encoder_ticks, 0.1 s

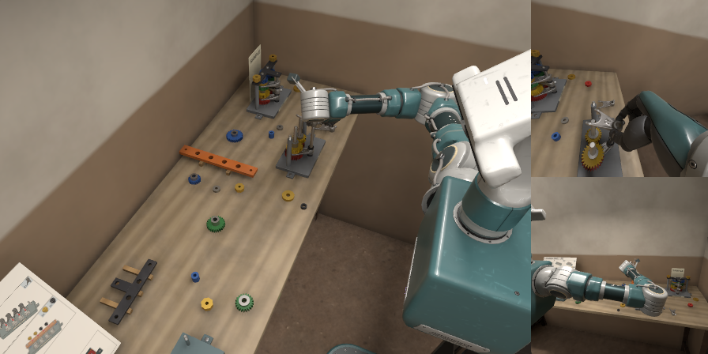R joints 28 74 -30 115 34 -115 147, 438 -484 160, 36 -23 -90, -47 -88 4, 7, tips 17 31 124, 15 62 125, 7 45 63, -10 43 56, -22 42 50. Torso joints 750. Base. Camera 213 427 924, 26 -62 -74, -92 -39 0
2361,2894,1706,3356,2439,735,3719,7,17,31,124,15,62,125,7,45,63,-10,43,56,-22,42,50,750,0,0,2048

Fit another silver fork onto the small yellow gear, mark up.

2361,2892,1702,3355,2437,736,3721,0,18,45,119,18,47,120,7,45,63,-10,43,55,-22,42,50,750,0,0,2048
